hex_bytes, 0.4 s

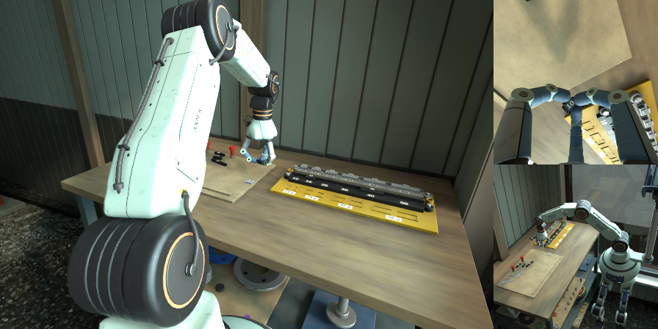R 47 357 835, -1 100 2, 100 1 1, 11, tips 0 -17 132, 5 3 132, -15 10 132. Base. Camera 414, 0 40 92, 100 0 0

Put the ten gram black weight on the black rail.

75CA197FB66A786E86F11800800800800800800800800800800800800
